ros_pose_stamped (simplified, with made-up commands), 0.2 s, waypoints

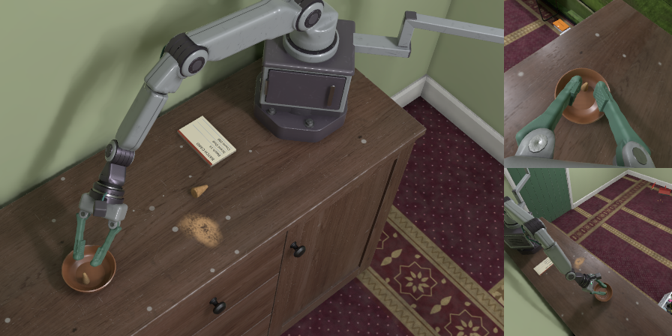R 516 -409 74, 74 -20 -64, -28 -96 -1, 22. Camera 1336 -105 1565, -59 0 -81, -8 99 6
pose: {position: {x: 0.5163, y: -0.4090, z: 0.0741}, orientation: {x: 0.896, y: -0.128, z: 0.423, w: 0.053}}
gripper: {position: 0.0216}

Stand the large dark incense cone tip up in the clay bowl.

pose: {position: {x: 0.5162, y: -0.4090, z: 0.0741}, orientation: {x: 0.896, y: -0.128, z: 0.422, w: 0.053}}
